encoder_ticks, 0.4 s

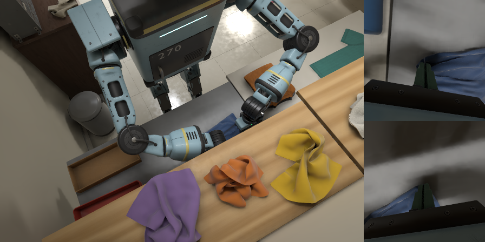R joints 80 15 -101 81 55 -67 77, 493 -49 37, 25 0 -97, 0 -100 0, 2. L joints 73 34 -95 101 56 -73 73, 413 147 34, 10 0 -99, -1 -100 0, 3. Torso joints 498. Base. Camera 610 -234 1045, -35 13 -93, 47 88 -6
2958,2220,895,2968,2679,1289,2922,2,2883,2439,963,3197,2683,1222,2875,3,498,0,0,2048

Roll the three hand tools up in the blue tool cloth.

2970,2245,889,3054,2614,1263,2994,3,2892,2446,968,3218,2680,1209,2884,4,498,0,0,2048
